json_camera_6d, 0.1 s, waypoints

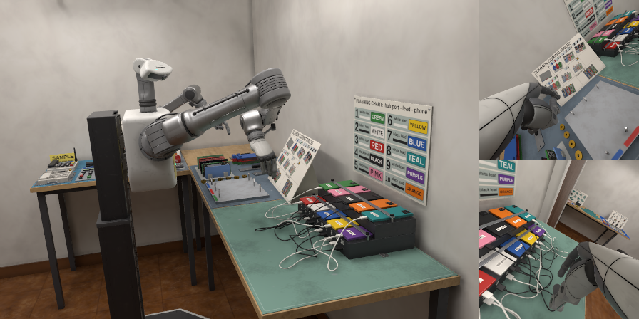R 121 64 1501, 18 94 29, 24 25 -94, 7, tips 17 34 122, 18 67 124, 6 47 80, -11 44 71. L -122 -136 2028, 5 97 24, -100 5 0, 0, tips 27 -86 102, 31 -119 131, 6 -43 70, -10 -41 63. Base. Camera 633, -5 -97 -24
{"right": {"position": [0.121, 0.064, 1.501], "rotation": [0.954, -0.242, 0.178, 0.238, 0.247, -0.939], "gripper": 0.007, "thumb": [0.017, 0.034, 0.122], "index": [0.018, 0.067, 0.124], "middle": [0.006, 0.047, 0.080], "ring": [-0.011, 0.044, 0.071]}, "left": {"position": [-0.122, -0.136, 2.028], "rotation": [0.010, 0.236, -0.972, -0.999, 0.054, 0.003], "gripper": 0.000, "thumb": [0.027, -0.086, 0.102], "index": [0.031, -0.119, 0.131], "middle": [0.006, -0.043, 0.070], "ring": [-0.010, -0.041, 0.063]}, "base": [0.000, 0.000, 0.000]}

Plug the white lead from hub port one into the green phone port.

{"done": true}
